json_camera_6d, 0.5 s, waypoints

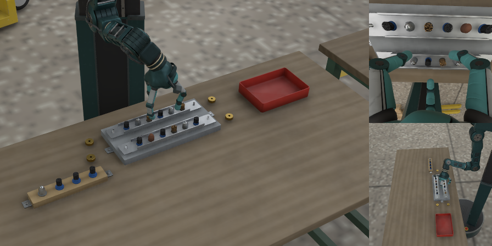R -73 -52 1901, -3 78 63, -100 1 -6, 85, tips 0 -51 152, 44 25 152, -44 25 152. Base. Camera 1229, 4 -78 -63
{"arm": {"position": [-0.073, -0.052, 1.901], "rotation": [0.052, 0.629, -0.775, -0.998, 0.007, -0.061], "gripper": 0.085, "thumb": [0.000, -0.051, 0.152], "index": [0.044, 0.025, 0.152], "middle": [-0.044, 0.025, 0.152]}, "base": [0.000, 0.000, 0.000]}

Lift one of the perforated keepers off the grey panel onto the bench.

{"arm": {"position": [-0.087, -0.047, 1.901], "rotation": [0.028, 0.630, -0.776, -0.999, -0.011, -0.045], "gripper": 0.086, "thumb": [0.000, -0.051, 0.152], "index": [0.044, 0.026, 0.152], "middle": [-0.044, 0.026, 0.152]}, "base": [0.000, 0.000, 0.000]}
